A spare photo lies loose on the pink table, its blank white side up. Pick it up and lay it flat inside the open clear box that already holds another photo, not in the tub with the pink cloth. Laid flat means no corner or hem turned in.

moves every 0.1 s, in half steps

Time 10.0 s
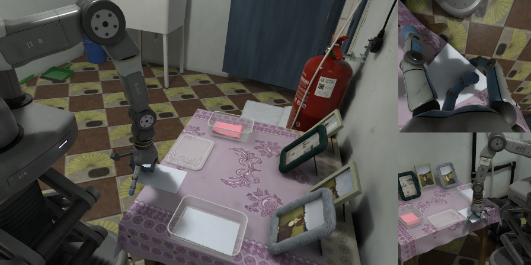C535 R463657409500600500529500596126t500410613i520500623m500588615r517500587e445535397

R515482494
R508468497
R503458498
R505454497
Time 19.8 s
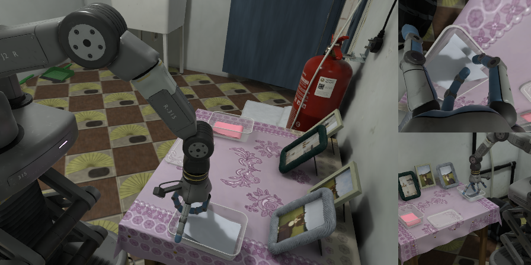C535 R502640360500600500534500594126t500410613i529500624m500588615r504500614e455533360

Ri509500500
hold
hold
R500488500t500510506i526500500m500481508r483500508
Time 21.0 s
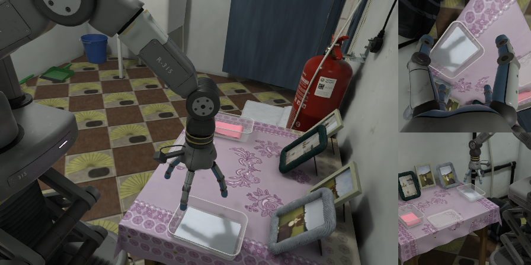C535 R503615362500600500534500594126t500427623i572500623m500573623r428500623e448516361

R499466503
R501482502
hold
hold
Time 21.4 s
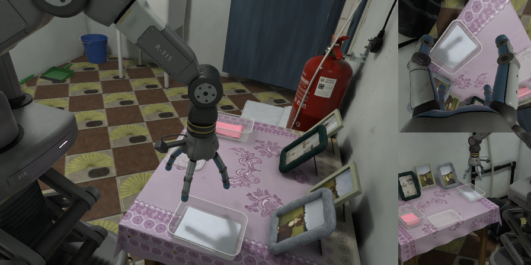C535 R503610363500600500534500594126t500427623i572500623m500573623r428500623e446514361

hold
hold
hold
hold
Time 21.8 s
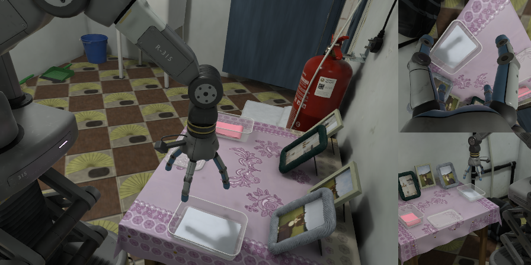C535 R503610363500600500534500594126t500427623i572500623m500573623r428500623e447514361

hold
hold
hold
hold
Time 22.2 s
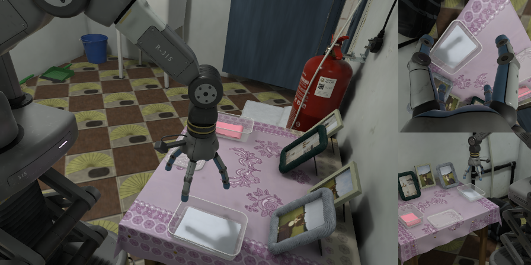C535 R503610362500600500534500594126t500427623i572500623m500573623r428500623e447514361

done
